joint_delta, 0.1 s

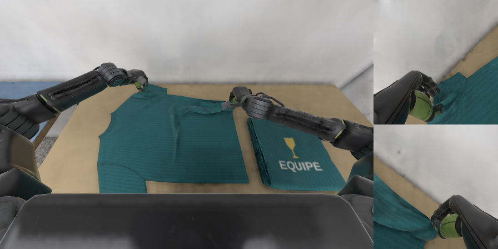R joints 60 59 -78 120 14 -63 77, 524 -226 82, 34 -1 -94, 94 0 34, 0, tips 15 50 120, 19 59 126, 3 57 126, -12 51 122, -28 53 109. L joints 72 50 -80 92 49 -47 41, 617 228 92, 19 -3 -98, -96 22 -19, 23, tips 15 -28 124, 21 -66 125, 4 -66 125, -12 -67 122, -27 -68 109. Torso joints 393. Base. Head 0 57. Camera 92 0 548, 54 0 -84, 0 -100 0

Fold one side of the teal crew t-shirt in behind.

R509493502488523500486500t506526484i500477490m502488494r500500500l500500500 L513472494437561515429508t500504500i500496500m500496500r500496500l500496500 B500500500 E500500
